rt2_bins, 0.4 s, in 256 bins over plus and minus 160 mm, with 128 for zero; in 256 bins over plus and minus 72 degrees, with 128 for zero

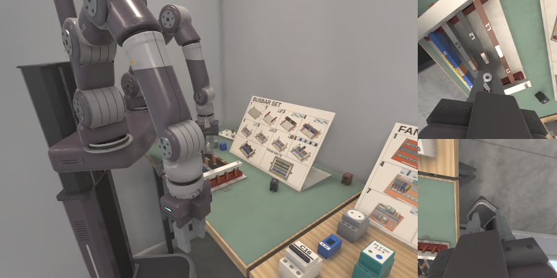R 294 -423 988, 0 0 -100, -64 -77 0, 36. L 341 46 971, 1 1 -100, 99 -15 1, 19. Base. Camera 341 -788 1361, 1 93 -38, 100 -3 -6

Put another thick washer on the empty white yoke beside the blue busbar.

0 128 128 128 128 128 128 157 107 57 126 128 128 117 255 128 128 128
